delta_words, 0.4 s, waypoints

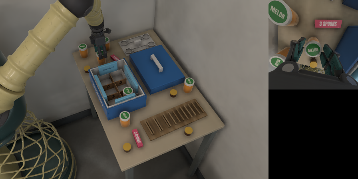R -196 1078 1100, 1 100 0, 41 0 -91, 59. Base. Camera 1161, 0 79 61, 100 0 0

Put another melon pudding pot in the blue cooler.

R right 0 close 18 B500500500
